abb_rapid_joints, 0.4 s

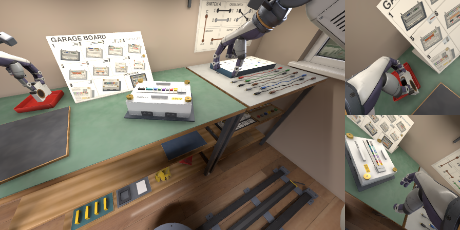R joints 116 51 -77 96 97 -85 22, 541 -205 193, 0 0 -100, 88 47 0, 61, tips 15 9 124, 24 84 126, 7 85 125, -10 40 66, -21 39 59. L joints 114 66 -90 65 82 -78 12, 608 562 115, -1 0 -100, -97 -23 1, 39, tips 15 -19 124, 24 -73 125, 6 -73 125, -10 -43 56, -22 -41 51. Torso joints 468. Base. Head -2 41. Camera 134 -3 338, 75 -3 -66, -4 -100 0
T_ROB_R: MoveAbsJ [115.9,50.7,-77.4,96.1,97.2,-85.4,21.9], vmax, fine, tool0;
T_ROB_R: g_MoveTo 60.8;
T_ROB_R: Set_thumb [14.6,8.7,124.2];
T_ROB_R: Set_index [23.7,84.4,125.6];
T_ROB_R: Set_middle [6.8,84.6,125.2];
T_ROB_R: Set_ring [-9.8,39.8,65.7];
T_ROB_R: Set_little [-21.0,38.7,59.2];
T_ROB_L: MoveAbsJ [113.9,66.3,-90.2,65.5,82.2,-77.8,11.6], vmax, fine, tool0;
T_ROB_L: g_MoveTo 39.5;
T_ROB_L: Set_thumb [15.3,-18.6,124.5];
T_ROB_L: Set_index [23.7,-73.2,125.2];
T_ROB_L: Set_middle [5.8,-73.1,125.4];
T_ROB_L: Set_ring [-9.8,-42.6,55.9];
T_ROB_L: Set_little [-21.7,-41.2,50.9];
Set_torso [468.5];
Set_base [0.0,0.0,0.0];
Set_head [-2.1,41.2];

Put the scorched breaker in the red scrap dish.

T_ROB_R: MoveAbsJ [115.8,50.9,-77.5,96.3,97.2,-85.3,22.0], vmax, fine, tool0;
T_ROB_R: Set_thumb [14.6,8.8,124.2];
T_ROB_R: Set_middle [6.9,84.7,125.4];
T_ROB_R: Set_ring [-9.9,39.7,65.7];
T_ROB_R: Set_little [-20.6,38.8,59.1];
T_ROB_L: MoveAbsJ [111.9,57.7,-88.8,40.9,84.9,-74.9,-3.9], vmax, fine, tool0;
T_ROB_L: g_MoveTo 24.5;
T_ROB_L: Set_thumb [16.4,-36.4,121.3];
T_ROB_L: Set_index [22.5,-63.8,124.2];
T_ROB_L: Set_middle [5.9,-62.9,122.5];
T_ROB_L: Set_ring [-9.9,-42.9,55.7];
T_ROB_L: Set_little [-21.3,-41.3,50.9];
Set_torso [469.5];
Set_base [0.1,-0.1,0.0];
